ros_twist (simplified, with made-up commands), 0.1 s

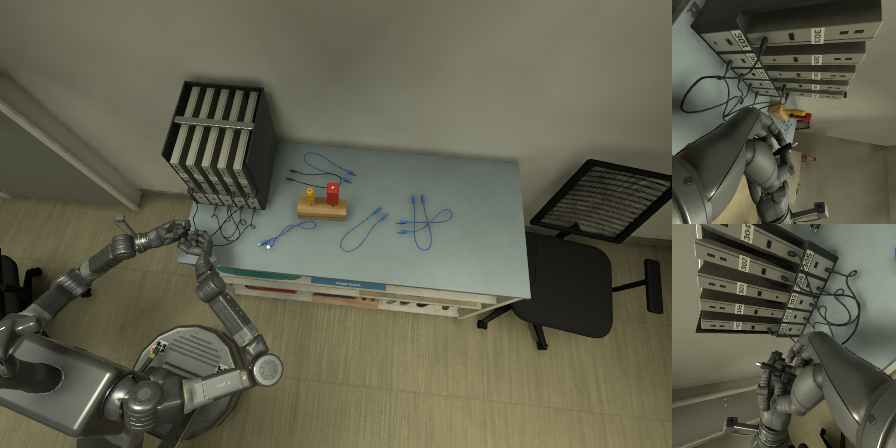R 532 -49 199, 22 97 13, 81 -11 -58, 18, tips 17 23 106, 17 70 107, 6 44 74, -10 40 67, -21 39 59. L 548 -56 218, 14 -92 38, -82 10 56, 1, tips 18 -35 107, 19 -55 107, 7 -46 63, -11 -43 55, -22 -42 51. Base. Camera 325 -657 1354, 34 11 -93, 34 -94 1

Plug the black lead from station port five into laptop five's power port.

right_twist: {linear: {x: 0.006, y: 0.017, z: 0.002}, angular: {x: 0.00, y: 0.01, z: -0.04}}
right_gripper: {position: 0.018}
right_thumb: {thumb_x: 0.000, thumb_y: 0.000, thumb_z: 0.000}
right_index: {index_x: 0.000, index_y: 0.000, index_z: 0.000}
right_middle: {middle_x: 0.000, middle_y: 0.000, middle_z: 0.000}
right_ring: {ring_x: 0.000, ring_y: 0.000, ring_z: 0.000}
right_little: {little_x: 0.000, little_y: 0.000, little_z: 0.000}
left_twist: {linear: {x: 0.000, y: 0.000, z: 0.000}, angular: {x: 0.00, y: 0.00, z: 0.00}}
left_gripper: {position: 0.000}
left_thumb: {thumb_x: 0.000, thumb_y: 0.000, thumb_z: 0.000}
left_index: {index_x: 0.000, index_y: 0.000, index_z: 0.000}
left_middle: {middle_x: 0.000, middle_y: 0.000, middle_z: 0.000}
left_ring: {ring_x: 0.000, ring_y: 0.000, ring_z: 0.000}
left_little: {little_x: 0.000, little_y: 0.000, little_z: 0.000}
cmd_vel: {linear: {x: 0.000, y: 0.000}, angular: {z: 0.00}}
